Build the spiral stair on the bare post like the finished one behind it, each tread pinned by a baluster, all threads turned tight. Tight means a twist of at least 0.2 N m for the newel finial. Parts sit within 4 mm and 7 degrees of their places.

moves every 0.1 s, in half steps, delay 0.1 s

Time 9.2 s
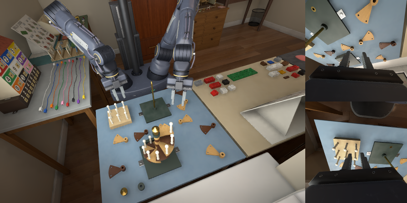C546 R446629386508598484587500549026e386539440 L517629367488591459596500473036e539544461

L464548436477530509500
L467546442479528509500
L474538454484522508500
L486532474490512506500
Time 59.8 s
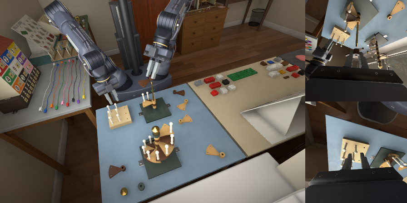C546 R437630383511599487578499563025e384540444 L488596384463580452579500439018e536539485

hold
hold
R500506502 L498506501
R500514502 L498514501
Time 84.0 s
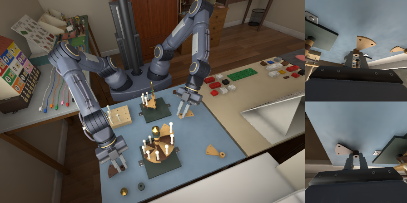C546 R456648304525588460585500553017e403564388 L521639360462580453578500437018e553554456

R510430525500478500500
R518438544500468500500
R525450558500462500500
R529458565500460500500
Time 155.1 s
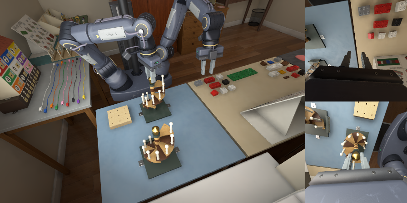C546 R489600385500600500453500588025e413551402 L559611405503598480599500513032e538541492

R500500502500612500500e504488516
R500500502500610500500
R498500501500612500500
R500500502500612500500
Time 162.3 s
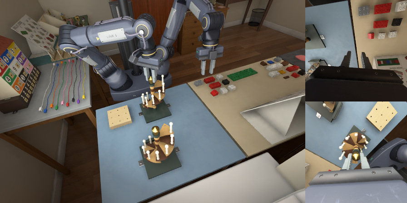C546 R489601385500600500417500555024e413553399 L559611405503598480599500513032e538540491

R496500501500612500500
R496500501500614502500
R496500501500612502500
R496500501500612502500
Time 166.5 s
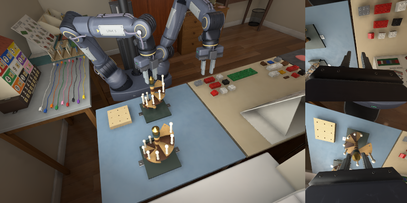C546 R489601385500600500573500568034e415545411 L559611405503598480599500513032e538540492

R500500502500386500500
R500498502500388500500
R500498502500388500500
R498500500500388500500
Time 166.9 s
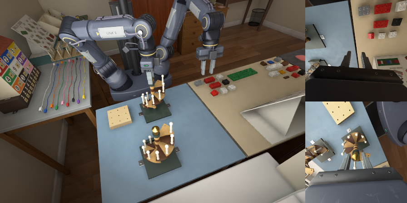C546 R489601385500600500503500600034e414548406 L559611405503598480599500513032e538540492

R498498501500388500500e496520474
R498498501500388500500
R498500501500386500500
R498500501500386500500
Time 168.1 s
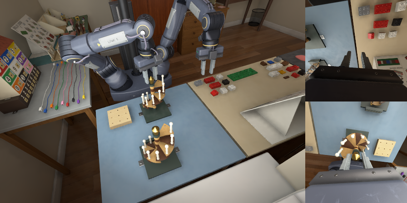C546 R489601385500600500416500446034e413559392 L559611405503598480599500513032e538541492

R500498502500500500466
hold
hold
R498500500
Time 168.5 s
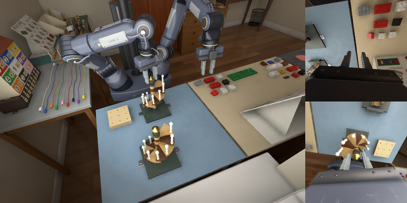C546 R489601385500600500417500445034e413559392 L559611405503598480599500513032e538541492

hold
hold
R498500501498508500500
R498500501498544500500e499494506
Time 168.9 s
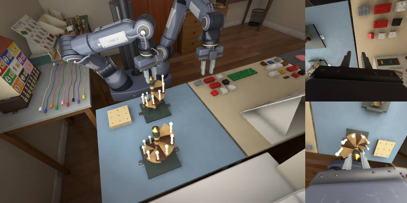C546 R489601385500600500417500445025e413559392 L559611405503598480599500513032e538541492

R498500501500584500500
R498500501500608500500
R498500501500614500500
R498500501500612500500
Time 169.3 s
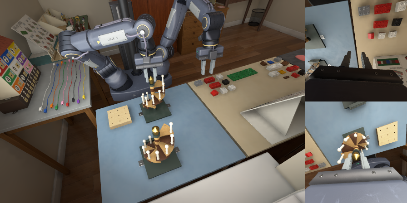C546 R489601385500600500400500500025e413556395 L559611405503598480599500513032e538540492

R498500501500610500500
R498500501500610500500e501484521
R498500501500612500500
R498500501500614500500
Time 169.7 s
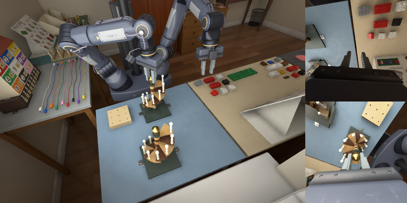C546 R489601385500600500429500571025e413552400 L559611405503598480599500513032e538541492

R498500501500612500500
R498500501500614500500
R498500501500612500500
R498500501500612500500e504490516
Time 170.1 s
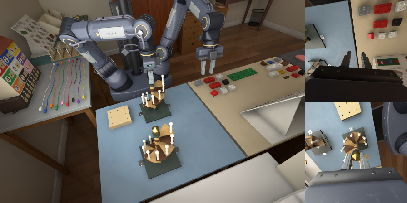C546 R489601385500600500500500600025e413548405 L559611405503598480599500513032e538541492

R498500501500614500500
R498500501500612500500
R498500501500612500500
R498500501500612500500
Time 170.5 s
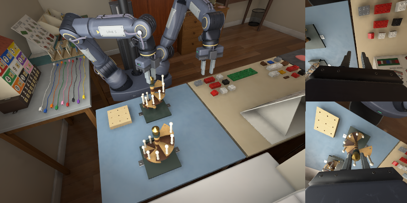C546 R489601385500600500571500570025e414546409 L559611405503598480599500513032e538541492

R498500501500612500500
R498500501500612500500
R498500501500612500500
R498500501500612500500
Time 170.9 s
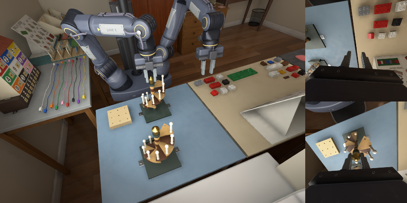C546 R489601385500600500600500499025e416544413 L559611405503598480599500513032e538541492

R498500501500614500500e505494512
R498500501500612500500
R498500501500612500500
R498500501500610500500
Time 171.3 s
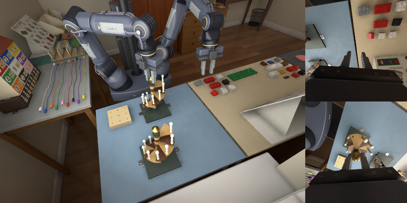C546 R489601385500600500570500428025e417542416 L559611405503598480599500513032e538540492

R500500502500612500500
R500500502500610500500
R500500502500604500510
R500500502500570500500
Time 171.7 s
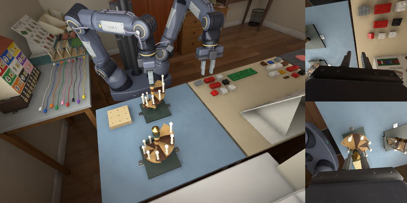C546 R489601385500600500499500400025e419541420 L558611405503598480599500513032e538540491

R498500501500528500500
hold
hold
hold
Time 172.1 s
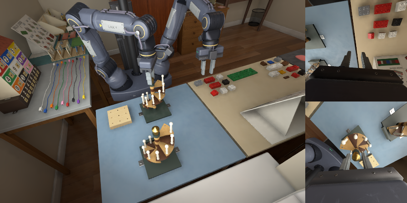C546 R489601385500600500478500402035e420540421 L559611405503598480599500513032e538540491

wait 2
R500498502500456500500
R500500502500412500500
R498500501500388500500e489508479
R498500501500390500500
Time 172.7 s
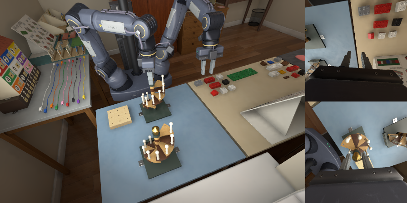C546 R489601385500600500507500400035e419541420 L559611405503598480599500513032e538540492

R498498500500388498500
R500498502500388500500
R498498501500390500500
R498500501500388500500
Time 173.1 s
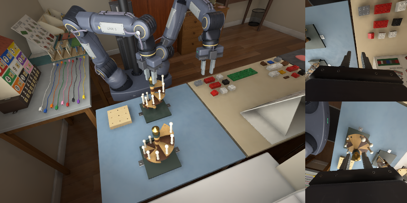C546 R489601385500600500575500434035e417542416 L559611405503598480599500513032e538540492

R498500501500390500500
R498500501500388500500
R498498501500390500500e494512476
R498498500500388500500
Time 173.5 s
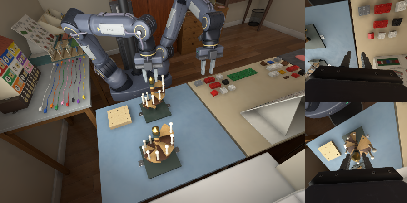C546 R489602385500600500600500507035e416544413 L559611405503598480599500513032e538540492

R500498500500390500500
R500500502500388500500
R498500501500386500500
R498500501500386500500
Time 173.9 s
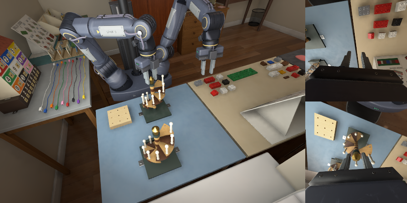C546 R489601385500600500566500575035e414546409 L559611405503598480599500513032e538540492

R498498501500388500500
R499498504500388500500e496516474
R498498501500388500500
R498500501500390500500
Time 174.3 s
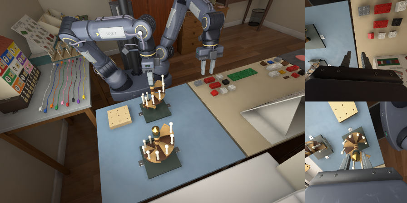C546 R489601385500600500492500600035e413548405 L559611405503598480599500513032e538540492

R498500501500386500500
R500500502500388500500
R500498502500388500500e499522471
R500498502500386500500
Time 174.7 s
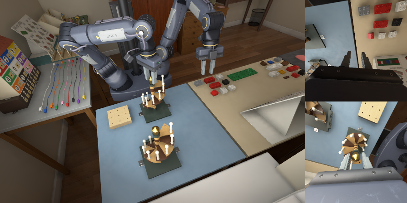C546 R489601385500600500424500565035e413552400 L559611405503598480599500513032e538540492

R498498500500388498500
R498500501500390500500
R498500501500388500500
R498500501500396500500e502528474
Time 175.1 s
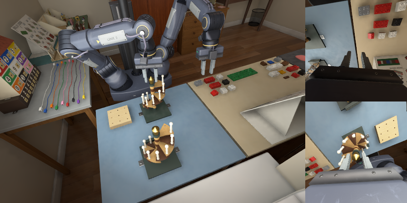C546 R489601385500600500400500492035e413556395 L559611405503598480599500513032e538540492

R498498501500434498500
R500498502500470500500
R500498502
R500500502500500500465
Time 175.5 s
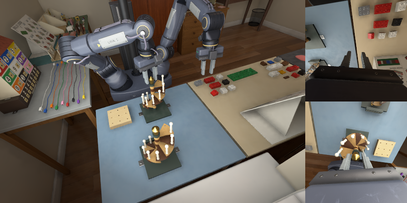C546 R489601385500600500417500445035e413560391 L558611405503598480599500513032e538541492

hold
hold
hold
hold
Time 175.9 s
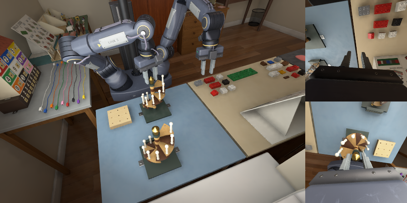C546 R489601385500600500417500445029e413560391 L559611405503598480599500513032e538541492

hold
R498498501498508500500
R498498501498544500500
R498498501500584500500
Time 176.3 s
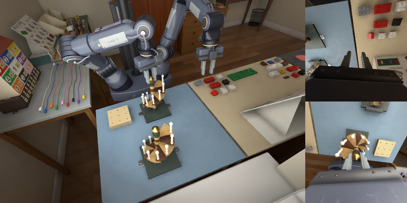C546 R489601385500600500414500448024e413560391 L559611405503598480599500513032e538541492

R498498501500608500500
R498498501500612500500e501478523
R498498501500614500500
R498498501500612500500
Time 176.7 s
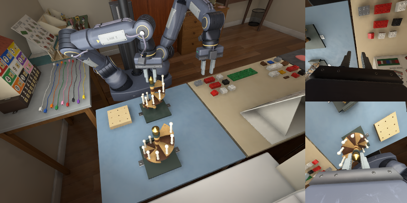C546 R489602385500600500402500519024e412555396 L559611405503598480599500513032e538541492

R498500501500612500500
R498500501500612500500
R498500501500610500500e503486519
R498500501500612500500
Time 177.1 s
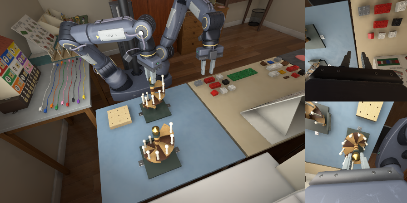C546 R489602385500600500444500583024e413551402 L559611405503598480599500513032e538540492

R498500501500614500500
R498500501500612500500
R498500501500610500500
R498500501500612500500
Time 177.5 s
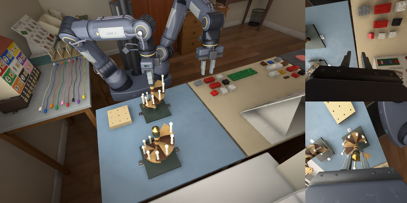C546 R489602385500600500519500598024e413548406 L559611405503598480599500513032e538541492

R498500501500614500500
R498500501500614500500e507492514
R498500501500612500500
R498500501500610500500
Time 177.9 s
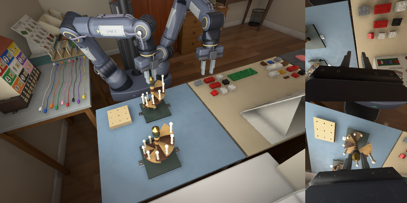C546 R489602385500600500584500555024e415545410 L559611405503598480599500513032e538541492

R498500501500612500500
R498500501500614500500
R498500501500610500500
R498500501500612500500
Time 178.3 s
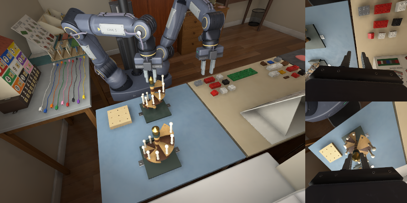C546 R489602385500600500598500479024e416543414 L559611405503598480599500513032e538541492

R498500501500610500500
R498500501500612500500
R498500501500612500500e506496510
R498500501500612500500
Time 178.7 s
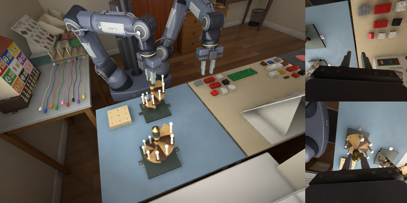C546 R489602385500600500555500416024e418542418 L559611405503598480599500513032e538541492

R498500501500612500500
R498500501500604500510
R498500501500570500500
hold
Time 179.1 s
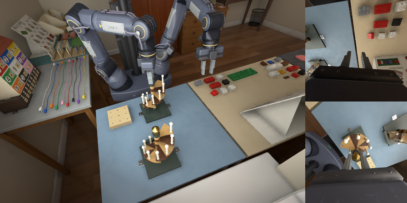C546 R489602385500600500484500401024e419541420 L559611405503598480599500513032e538541492

hold
hold
hold
R500498502500454500500
R498498501500408500500
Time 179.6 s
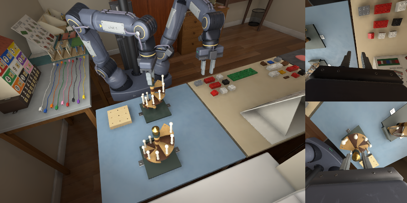C546 R489602385500600500480500402034e419540421 L559611405503598480599500513032e538541492

R498498500500384500500
R498500501500384498500
R500500502500382498500
R498498501500384500500
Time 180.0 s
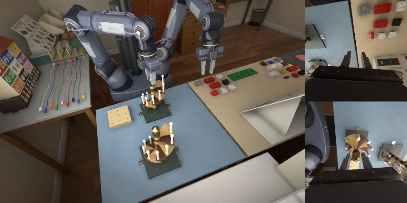C546 R489602385500600500556500417034e418541418 L559611405503598480599500513032e538541492

R498498501500380500500e492510475
R498500501500382500500
R498500501500386500500
R500498502500382500500
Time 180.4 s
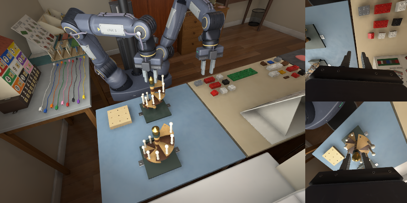C546 R489602385500600500599500485034e416543414 L559611405503598480599500513032e538540492

R500498502500382500500
R498500501500380500500
R498500501500382500500
R498498501500384500500e494516474
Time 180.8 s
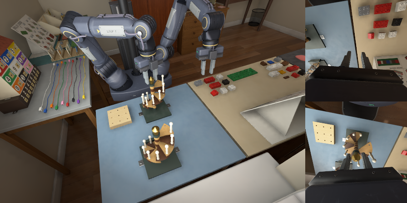C546 R489602385500600500578500563034e415545411 L559611405503598480599500513032e538540492

R498498500500382500500
R498498500500384500500
R500500502500382500500
R500500502500384500500
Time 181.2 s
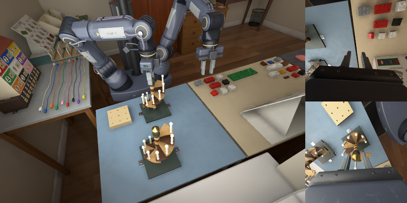C546 R489602385500600500506500600034e414548406 L559611405503598480599500513032e538541492

R498500501500384500500
R498498501500382500500e495520472
R498498501500384500500
R500498502500384500500
